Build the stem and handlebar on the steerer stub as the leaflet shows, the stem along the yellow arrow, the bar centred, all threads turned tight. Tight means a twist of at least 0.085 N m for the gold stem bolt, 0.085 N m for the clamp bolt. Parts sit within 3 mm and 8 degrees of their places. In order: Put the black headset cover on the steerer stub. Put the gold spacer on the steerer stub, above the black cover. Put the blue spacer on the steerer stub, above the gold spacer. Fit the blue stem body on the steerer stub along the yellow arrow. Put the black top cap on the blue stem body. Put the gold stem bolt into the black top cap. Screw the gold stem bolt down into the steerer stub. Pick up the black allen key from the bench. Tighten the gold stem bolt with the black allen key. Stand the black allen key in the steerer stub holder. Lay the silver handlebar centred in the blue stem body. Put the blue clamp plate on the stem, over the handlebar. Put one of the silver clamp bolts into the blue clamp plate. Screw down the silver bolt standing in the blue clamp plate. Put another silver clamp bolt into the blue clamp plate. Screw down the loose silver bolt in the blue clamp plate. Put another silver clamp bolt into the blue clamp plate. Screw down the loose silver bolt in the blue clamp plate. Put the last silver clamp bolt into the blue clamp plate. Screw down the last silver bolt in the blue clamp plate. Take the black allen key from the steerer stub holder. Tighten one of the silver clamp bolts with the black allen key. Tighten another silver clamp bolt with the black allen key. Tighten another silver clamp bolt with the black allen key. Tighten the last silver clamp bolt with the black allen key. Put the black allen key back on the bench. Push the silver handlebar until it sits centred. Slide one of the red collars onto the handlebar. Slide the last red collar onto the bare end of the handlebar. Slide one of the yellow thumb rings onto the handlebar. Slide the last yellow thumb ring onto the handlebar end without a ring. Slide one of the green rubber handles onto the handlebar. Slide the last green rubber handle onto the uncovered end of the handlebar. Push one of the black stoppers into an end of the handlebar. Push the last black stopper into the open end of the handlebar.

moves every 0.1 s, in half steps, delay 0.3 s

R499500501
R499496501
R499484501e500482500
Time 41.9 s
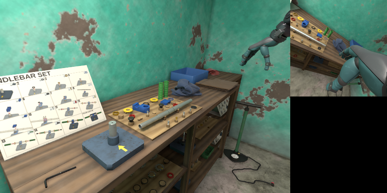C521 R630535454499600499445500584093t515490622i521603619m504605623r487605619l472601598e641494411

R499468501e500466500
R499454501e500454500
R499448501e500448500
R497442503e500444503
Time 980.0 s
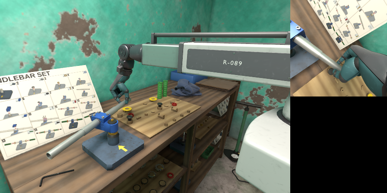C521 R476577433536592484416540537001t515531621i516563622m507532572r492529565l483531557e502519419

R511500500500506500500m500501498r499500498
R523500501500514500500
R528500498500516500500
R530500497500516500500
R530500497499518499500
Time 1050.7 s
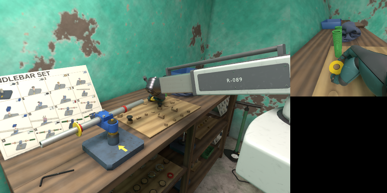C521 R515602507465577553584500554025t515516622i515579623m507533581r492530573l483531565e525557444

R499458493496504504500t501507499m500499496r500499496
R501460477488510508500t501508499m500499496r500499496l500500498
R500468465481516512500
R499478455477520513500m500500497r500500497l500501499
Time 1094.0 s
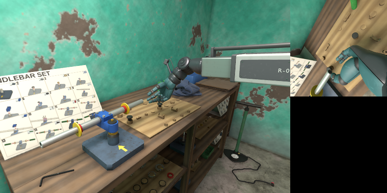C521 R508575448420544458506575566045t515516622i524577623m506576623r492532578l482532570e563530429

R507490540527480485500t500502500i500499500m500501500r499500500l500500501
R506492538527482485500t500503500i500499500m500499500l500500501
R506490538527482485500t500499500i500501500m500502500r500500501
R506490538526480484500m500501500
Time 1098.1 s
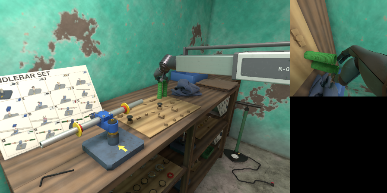C521 R532578527548571552426501567042t515519622i524576623m506576623r492532579l482532571e545536465

R508514509
hold
hold
Rt500501500i500499500m500499500
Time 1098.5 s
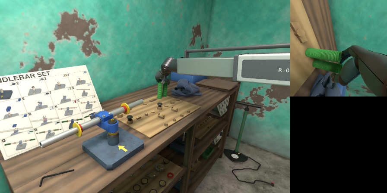C521 R535582530547571552425501567042t515519622i524576623m506576623r492532579l482532571e547539467

Rt500504500i500495500m500496500
hold
Rt500504500i500495500m500496500
Rt500503500i500495500m500496500
Rt500503500i500495500m500496500
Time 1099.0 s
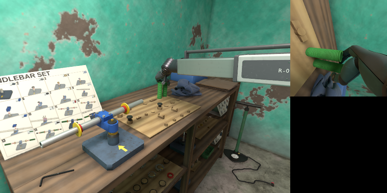C521 R535583530547571552425501567036t515522622i524572623m506573623r492532579l482532571e547539467

Rt500503500i500495500m500496500
R501500501t499504500i500495500m500496500
Rt499499500i500499500m500496500
Rt500501500i500498500m501500500
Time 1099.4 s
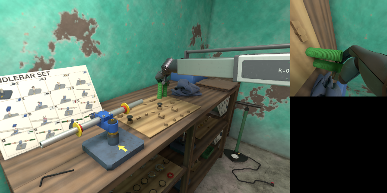C521 R535583530547571552425501567028t516524622i524567623m506568623r492532579l482532571e547539467

Rt501509498i499495499m500498499r500499498l501500499
Rt502517495i499492498m500495498r500499496l502499497
Rt502520494i499490498m499492497l502499496
Rt502518495r500499496l502499496
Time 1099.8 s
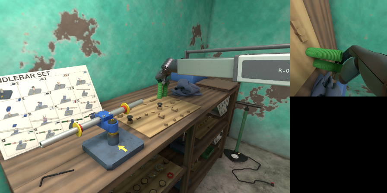C521 R535583530547571552425501567027t515524622i524565623m507567623r492531578l482532571e547539467

Rt502518495i498489498m499490497r500499496l502499496
Rr500499496l501499496
Rm500491497r500499496l501499496
R501496501t502519494r500499496l501500497
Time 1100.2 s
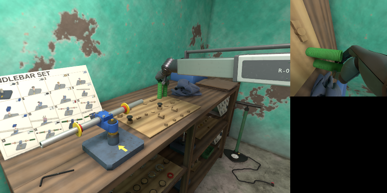C521 R535583530547571552425501567024t515526622i524565623m506566623r492530574l483530565e547539467

R501480501r500499496l501500497
R500464500r500499496
R500456500
R503456494r500499496l500501499
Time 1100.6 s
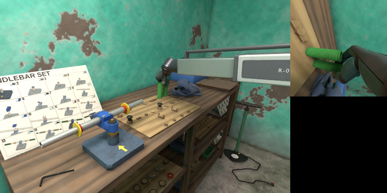C521 R535581530547571552425501567024t515526622i523564623m506566623r492529570l484530561e548538467

R518466469
R530480442499502501500
R528488430490508507500r500500497l500501499
R514492433480512511500
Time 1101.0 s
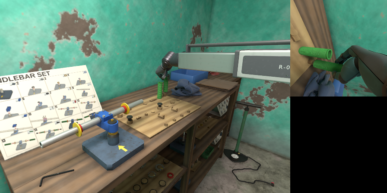C521 R536572527547571552425501567024t515526622i523564623m506566623r492528567l483530558e549530464

R499498446475516515500
R489502459474518516500
R484504466471518516500
R481504468470516515500i499491498r499501498
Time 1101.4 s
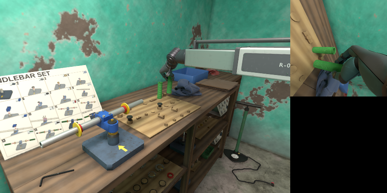C521 R539570512545580540431503572024t515526622i523564623m506566623r492528565l483531557e553525454

R483502470470516515500
R484502468470516517500
R484504468470514517500
R484504468470514515500
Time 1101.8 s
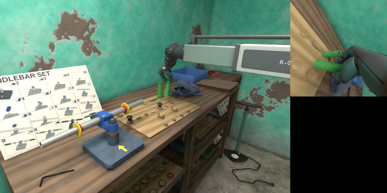C521 R535572503538591516440512579024t515526622i523564623m506566623r492528564l483531557e550520456

R484504468467514514500
R485506470467512514500
R485506470468512516500
R486506467468512516500
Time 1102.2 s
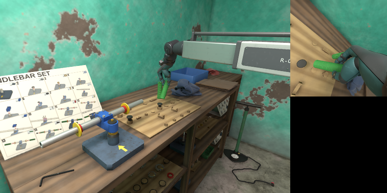C521 R532573496529595494446522581024t515526622i523564623m506566623r492529564l483531557e550517458

R486506467467510514500
R486508467466510513500
R486508467466510513500
R486508467467508514500
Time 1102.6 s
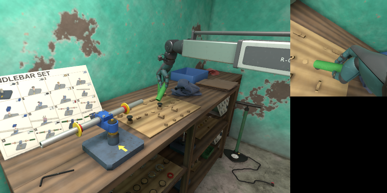C521 R528574487517594469449535579024t515526622i523564623m506566623r492529564l483531557e551516462

R483510467467506514500
R484510466467506514500
R484510466467506514500
R484510466464504514500
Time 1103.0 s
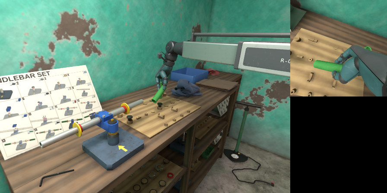C521 R523575478503582443450550570024t515526622i523564623m506566623r492529564l483531557e552519467

R483510464464502514500
R481510463468502513500
R479508462477500511500
R477506467484500507500
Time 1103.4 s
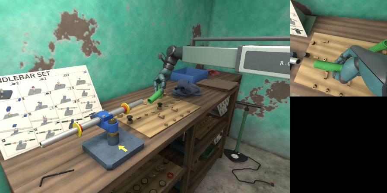C521 R519577469493565424446561557024t515526622i523564623m506566623r492529564l483531557e553526470

R485504481491500503500
hold
Rt503520494
hold
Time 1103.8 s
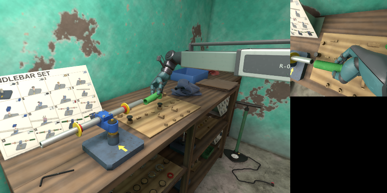C521 R514578461490555417442565550024t515526622i523564623m506566623r492529564l483531557e552531469

R501500501499502501500
R500500503494504505500
R497500503491506508500
R497500503494504505500
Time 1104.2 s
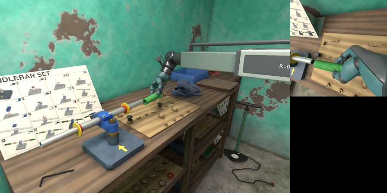C521 R514578461490554417442565550024t515526622i523564623m506566623r492529564l483531557e552531469

hold
hold
hold
R493496493
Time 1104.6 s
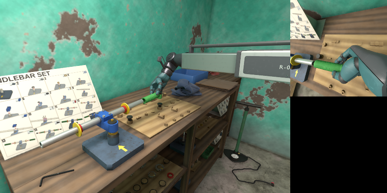C521 R513578462485550415441565548024t516526622i523564623m506566623r492529564l483531557e553533470

R488494487
R491498487
R496502493
R497504497
R497504497
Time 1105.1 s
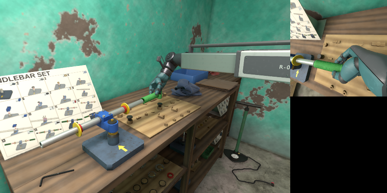C521 R512577460486551415441565548024t516526622i523564623m506566623r492529564l483531557e552532468

R495500494
R489498488
R477498475
R466498461
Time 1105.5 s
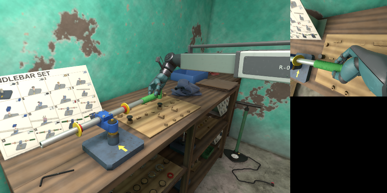C521 R511578458485550415441565548024t515526622i523564623m506566623r492529564l483531557e551533467

R462500453
R459500451
R458500449
R461500452
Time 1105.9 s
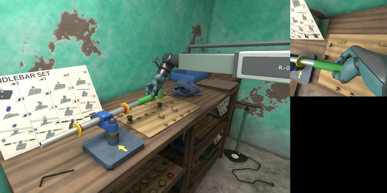C521 R505577452486551415441565548024t515526622i523564623m506566623r492529564l483531557e545533460

R470500465
R480500475
R486500483499500501500
R491500487
